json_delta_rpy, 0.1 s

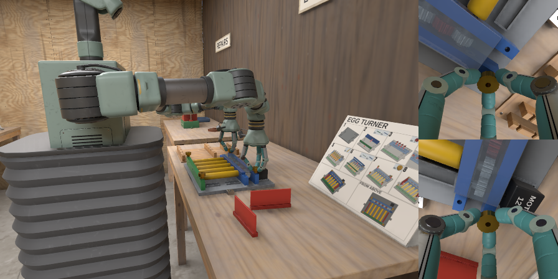R 555 79 72, 0 0 -100, 99 -16 0, 21, tips 0 -19 146, 16 9 146, -16 10 146. L 551 389 72, 0 0 -100, -91 41 0, 21, tips 0 18 146, 16 -10 147, -16 -9 146. Base. Camera 171 -808 387, 22 95 -21, 97 -23 -2

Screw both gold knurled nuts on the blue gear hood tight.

{"right": {"position": {"x": -0.2, "y": 0.0, "z": -0.5}, "rotation": {"roll": 0.1, "pitch": 0.0, "yaw": -12.5}, "grip": 0.04}, "left": {"position": {"x": 0.5, "y": -0.3, "z": 0.7}, "rotation": {"roll": 0.0, "pitch": -0.1, "yaw": -12.5}, "grip": 0.04}}
